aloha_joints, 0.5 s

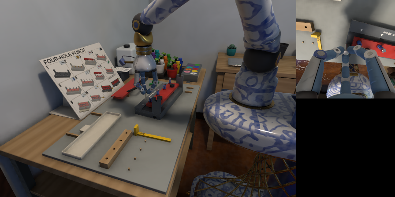R joints -64 36 -64 111 39 59 97, 462 108 146, -1 1 -100, -42 -91 0, 8, tips 0 -12 146, 12 6 146, -10 6 146. Torso joints 521. Base. Camera 209 743 453, 32 -83 -45, -94 -34 -3
[-1.114, 0.626, -1.118, 1.938, 0.673, 1.023, 1.686, 0.06, 0.000, -0.012, 0.146, 0.012, 0.006, 0.146, -0.010, 0.006, 0.146, 0.521, 0.000, 0.000, 0.000]

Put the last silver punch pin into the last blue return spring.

[-1.035, 0.604, -1.133, 1.991, 0.659, 0.989, 1.615, 0.00, 0.000, -0.003, 0.142, 0.000, 0.000, 0.139, 0.002, -0.002, 0.138, 0.521, 0.000, 0.000, 0.000]
